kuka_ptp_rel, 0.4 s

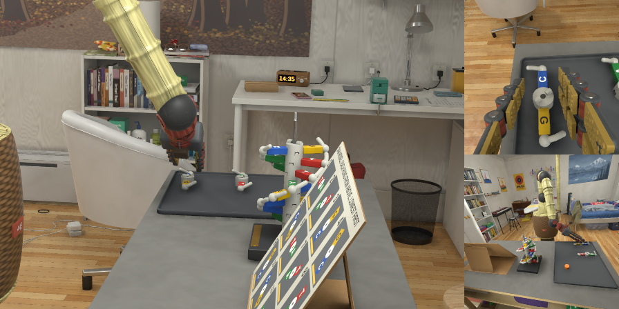R joints -17 5 84 62 84 52 37, 495 370 68, -1 82 -58, 100 0 -1, 45. Torso joints 294. Camera 696 -1428 527, -5 97 -24, 100 6 3

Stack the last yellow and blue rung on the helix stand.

PTP_REL {A1 -0.51, A2 4.06, A3 0.63, A4 -2.98, A5 1.83, A6 -0.37, A7 -2.21}
